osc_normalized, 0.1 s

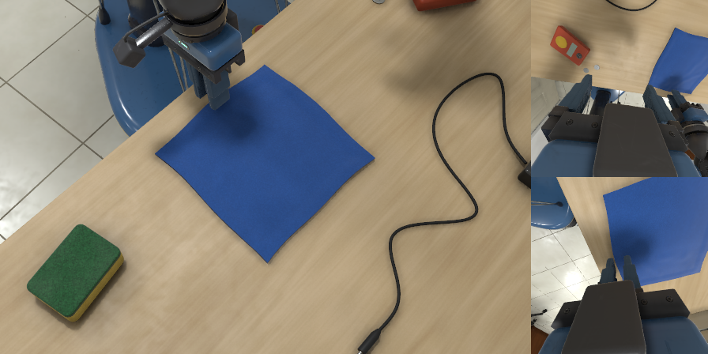R 397 -324 41, 14 0 -99, 99 -4 14, 18. L 491 -88 199, 0 0 -100, 0 -100 0, 94. Camera 721 -622 708, -26 35 -90, 73 68 5

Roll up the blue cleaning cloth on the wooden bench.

[-0.011, 0.011, -0.029, 0.000, 0.000, 0.000, 0.63, 0.000, 0.000, 0.000, 0.000, 0.000, 0.000, -1.00]
